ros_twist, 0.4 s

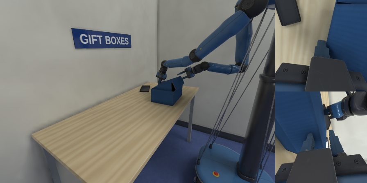R 485 -64 216, 88 -1 -48, 48 -1 88, 40. L 691 -57 129, 34 -20 -92, -94 -2 -34, 0. Base. Camera 156 1139 471, 53 -79 -31, -83 -55 -4

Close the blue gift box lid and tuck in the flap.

right_twist: {linear: {x: 0.004, y: -0.001, z: 0.006}, angular: {x: 0.01, y: 0.04, z: 0.00}}
right_gripper: {position: 0.040}
left_twist: {linear: {x: 0.000, y: 0.000, z: 0.000}, angular: {x: 0.00, y: 0.00, z: 0.00}}
left_gripper: {position: 0.000}
cmd_vel: {linear: {x: 0.000, y: 0.000}, angular: {z: 0.000}}
